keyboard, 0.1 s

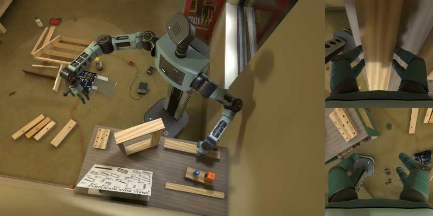R -459 1175 580, 4 99 -15, -81 12 57, 85, tips 19 -51 131, 19 51 131, -19 50 131, -19 -50 131. L 393 1374 272, 0 100 0, -20 0 -98, 56, tips 19 35 130, 19 -37 131, -19 -37 131, -19 36 131. Base. Camera 1441, 7 91 40, 100 -8 0

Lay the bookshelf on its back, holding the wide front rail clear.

R> d13 f1 s5 k2 e3 l1 L> x15
